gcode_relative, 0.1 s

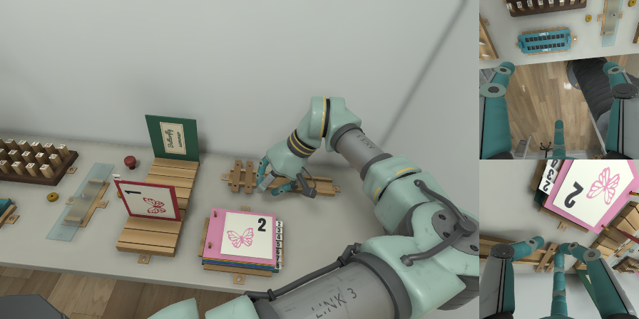R 378 -531 84, 16 35 -92, 37 84 39, 20, tips 0 -35 146, 9 5 146, -8 5 146. L 484 165 328, 0 0 -100, 0 -100 0, 142, tips 0 82 147, 71 -41 147, -71 -41 147. Base. Camera 13 -316 595, 65 -26 -71, -32 -94 5

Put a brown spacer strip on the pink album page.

T1 G91 G1 X18.8 Y1.0 Z-3.3 A-3.7 B1.7 C0.0 S20.3
